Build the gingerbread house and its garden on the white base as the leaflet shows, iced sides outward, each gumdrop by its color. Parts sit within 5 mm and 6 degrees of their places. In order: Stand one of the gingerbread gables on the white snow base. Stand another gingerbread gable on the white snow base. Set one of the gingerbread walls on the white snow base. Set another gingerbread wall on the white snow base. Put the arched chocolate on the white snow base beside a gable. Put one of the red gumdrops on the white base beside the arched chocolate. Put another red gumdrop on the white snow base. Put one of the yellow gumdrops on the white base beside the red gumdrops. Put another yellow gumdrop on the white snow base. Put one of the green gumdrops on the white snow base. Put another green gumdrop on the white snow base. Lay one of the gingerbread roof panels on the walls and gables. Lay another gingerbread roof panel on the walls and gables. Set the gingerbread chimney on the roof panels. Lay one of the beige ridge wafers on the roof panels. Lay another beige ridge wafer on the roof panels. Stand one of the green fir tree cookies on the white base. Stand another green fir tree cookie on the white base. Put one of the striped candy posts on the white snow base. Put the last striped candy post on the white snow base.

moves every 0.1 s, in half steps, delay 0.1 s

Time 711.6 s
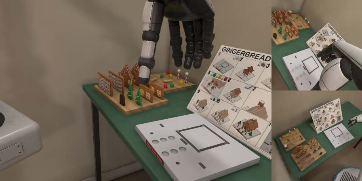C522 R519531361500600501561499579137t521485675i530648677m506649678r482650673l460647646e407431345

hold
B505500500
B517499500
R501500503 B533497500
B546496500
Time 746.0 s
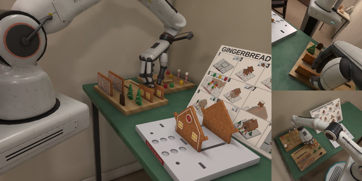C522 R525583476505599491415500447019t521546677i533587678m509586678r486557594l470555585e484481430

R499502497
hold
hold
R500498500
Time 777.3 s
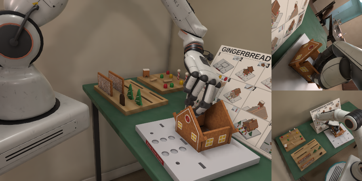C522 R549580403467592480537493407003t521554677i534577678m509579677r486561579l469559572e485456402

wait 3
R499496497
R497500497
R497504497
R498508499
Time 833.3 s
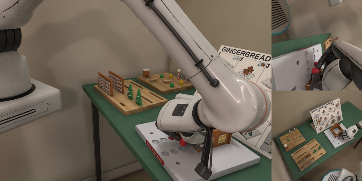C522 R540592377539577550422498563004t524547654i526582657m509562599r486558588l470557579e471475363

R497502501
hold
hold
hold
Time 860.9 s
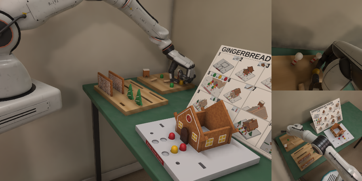C522 R565596515502600501598498481006t525546655i525584657m509561605r486557594l470556584e463484453

Rt500501499i500498498m500500498r500500498l500500499
Rm500500496r500501497l500500497
Rt500503499i500497499m500500496r500500496l500500496
Ri500498500m500500496r500501496l501501497
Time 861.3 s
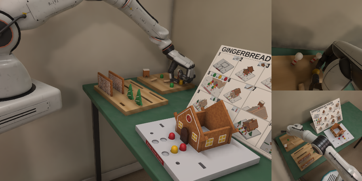C522 R565596515502600501598498481005t524545655i526582656m509561603r486557591l470556582e463484453

hold
Rm500501498l501500499
R498490499l500500499
R497474497
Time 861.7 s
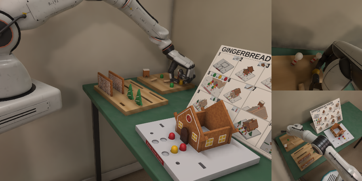C522 R565596515502600501598498481005t524546654i525582657m509562599r486558588l470557580e463484453

R489462483500504500500
R477458457500510500500
R465460434500516500500
R457464416501524503500
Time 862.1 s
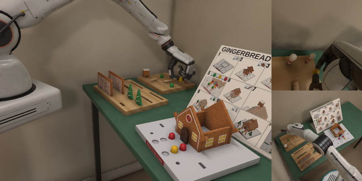C522 R562589509502600501597498476005t524546654i525582657m509562599r486558588l469557579e459473448

R453472408499530502500
R455480404499532502500
R455484402499534502500
R457486399497538503500
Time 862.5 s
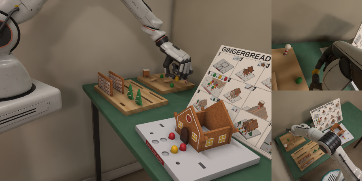C522 R553584491502600502591499459005t524546654i525582657m509562599r486558588l469557579e454463442

R457488399497540503500
R458492399499540504500
R460492395499540504500
R462494396497540503500
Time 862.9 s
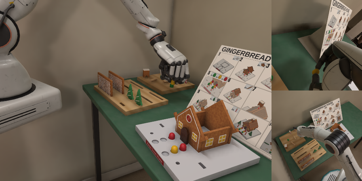C522 R544581467502600502573500432005t524546654i525582657m509562599r486558588l469557579e449453433

R462496396497542503500
R464498397497542503500
R467498394497542501500
R469500395497542501500
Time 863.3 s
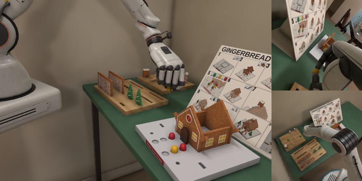C522 R536580444501600501549500413005t524546654i525582657m509562599r486558588l469557579e448449426

R469502395497542503500
R471504395497540501500
R473506394497538501500
R474510392497536501500
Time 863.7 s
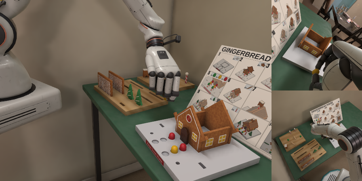C522 R531581424501600501524500403005t524546654i525582657m509562599r486558588l469557579e448447421

R479512396497534501500
R482516399497532501500
R485520409497526501500
R487524420497522501500
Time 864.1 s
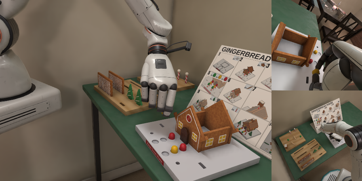C522 R526584399501600500496500400005t524546654i525582657m509562599r486558588l469557579e452447411

R491526437497514501500
R495532456
R497532473496502499500
R498528489
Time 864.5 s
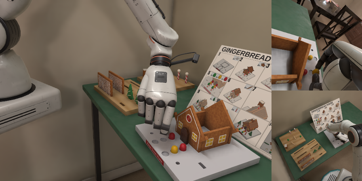C522 R524591386500600500488500401005t524546654i525582657m509562599r486558588l469557579e457450408

R499518497
hold
R497500501500500500500
hold
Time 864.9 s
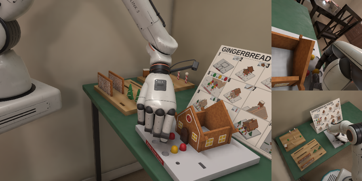C522 R524594386500600499487499401005t524546654i525582657m509562599r486558588l469557579e458451408

R498498499
R500500500
R500506500
R499508502
R497504501
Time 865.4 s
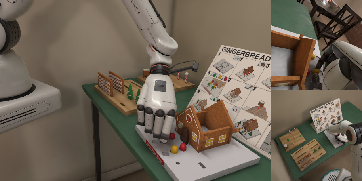C522 R525596386500600499487499401005t524546654i525582657m509562599r486558588l469557579e459452408

R498500499
R498502499
hold
R498502499
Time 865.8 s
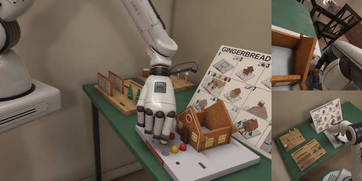C522 R525596386500600499487499401005t524546654i525582657m509562599r486558588l469557579e459452408

R498502499
R498502499
hold
hold
hold
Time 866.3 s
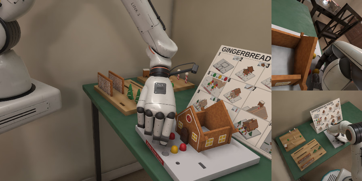C522 R524597386500600499487499401005t524546654i525582657m509562599r486558588l469557579e460453408

hold
R497500501
hold
R497500501
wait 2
Rt500501500i500499500
Rt500501500i500500501
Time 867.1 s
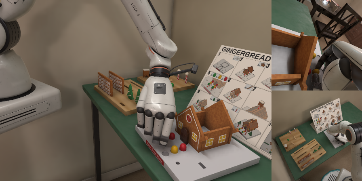C522 R524597386500600499487499401005t524546654i526582657m509562599r486558588l469557579e460453408

Rt500499500i500501500
Rt500498500i500502500
Rt500497500i499503500
Rt500497500i499504500
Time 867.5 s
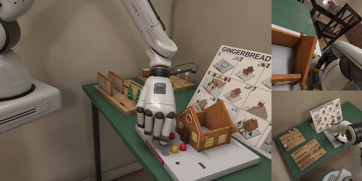C522 R524597386500600499487499401008t524544655i526583657m509562599r486558588l469557579e460453408

Rt500494500i499511500m500500502r500500502l500499502
Rt500496500i498512500m500500503r500500503l500500502
Rt500499500i499510500l500500502
Ri499506500m499500504r500500503l501500502
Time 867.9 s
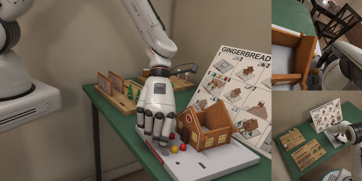C522 R524597386500600499487499401018t524539655i524594656m509562601r486558590l469556581e460453408

R500490500l501500502
R500474500i500501500r500499502
R500458513500498500500i500496500m500500501l500499502
R501448532500494500500i500495500r500500501
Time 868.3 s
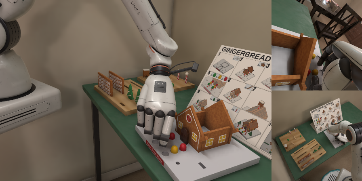C522 R525594386500600499488499401019t524540655i524598657m508562605r486557593l470556583e457450408

R506446558500486500500
R511450581500480500500i500497500
R515460593500474500500
R516468600499468502500i500499500
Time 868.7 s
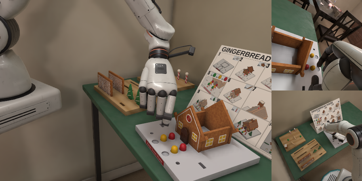C522 R526583400501600498499498400016t524540655i524594657m509562605r486557594l469555585e450446413

R517474602501466503500
R519478603502466501500
R520482601503464499500
R519486603503462499500
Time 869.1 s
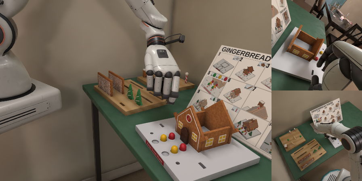C522 R530577423500600498525498403016t524540655i524593657m509562605r486557594l469555585e447446421

R520488606502458501500
R521492604502458501500
R522494602504460500500
R522496602504458500500
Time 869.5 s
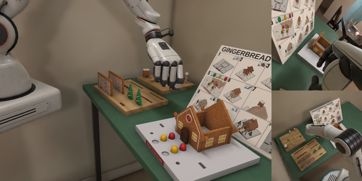C522 R535575446500600498553498416016t524540655i524593657m509562605r486557594l469555585e445448428

R523500600503458499500
R524504601503458499500
R526508602504458500500
R526512602504458500500
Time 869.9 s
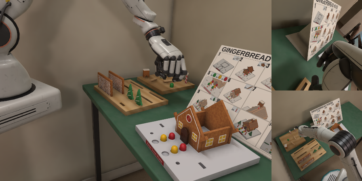C522 R540576469500600498577499437016t524540655i524593657m509562605r486557594l469555585e447452435

R528516598505460498500
R527520593503462497500
R526524584503466497500
R522528572505470498500
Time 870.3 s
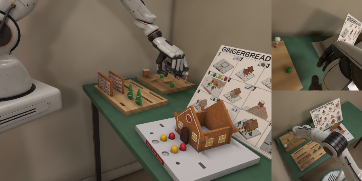C522 R546580491501600499592499462016t524540655i524593657m509562605r486557594l469555585e450459442

R520530556504476500500
R516530542503480499500
R511530528503486497500
R505526510503492497500
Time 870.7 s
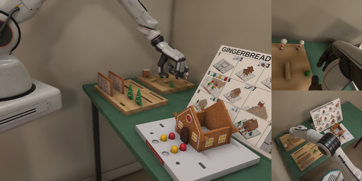C522 R550587503501600499598499479016t524540655i524593657m509562605r486557594l469555585e454465446

R502518501503496499500
hold
R501500498503500499500
hold
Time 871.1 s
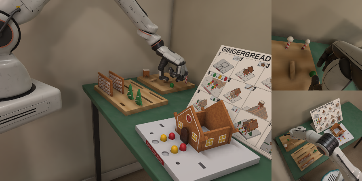C522 R550590504501600500598499481016t524540655i524593657m509562605r486557594l469555585e454466446

R499498497
R499504497
R500516496
R501524496
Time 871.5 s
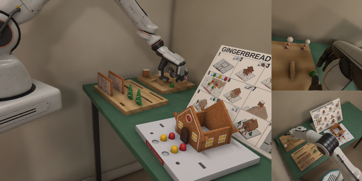C522 R550591504502600501598499481016t524540655i524593657m509562605r486557594l469555585e455467447

R501522496
R499516497
R499510497
R499504497
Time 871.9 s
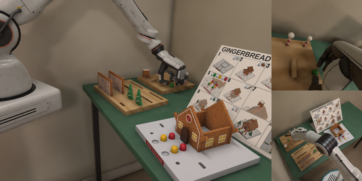C522 R550596503501600501598499481016t524540655i524593657m509562605r486557594l469555585e456469447

hold
hold
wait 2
Rt500504500i500495500
hold
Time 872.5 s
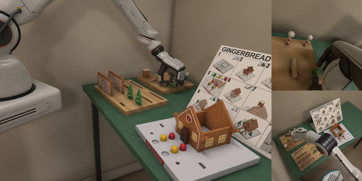C522 R550596503502600501598499481015t524541655i524593657m509562605r486557594l469555585e456469447

Ri501494500
Rt500502500i501494499
Rt500502500i501494499
Rt500502500i500494500
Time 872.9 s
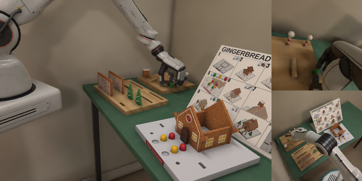C522 R550596503502600501598499481008t524545655i525586657m509562605r486557594l469555585e456469447

Rt500503500i500495500
Rt500504500i500495500
Rt500500499i500499499
Rt500500499i500498499m500500498r500500498l501501498
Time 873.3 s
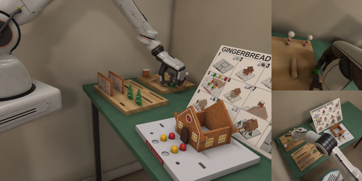C522 R550596503502600501598499481004t524547655i525583657m509562605r486557594l469555585e456469447

R498500499m500500496r500500496l501501497
Rt501503499i501497499m500500496r500500496l501501496
Rm500500496r500501496
Rl500500498
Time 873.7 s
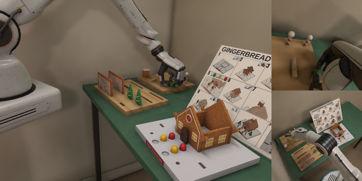C522 R550596503502600501598499481005t525546654i526582657m509562600r486557589l470556581e456469447

Ri500498499
R499490497
R499476497
R495460485500504500500
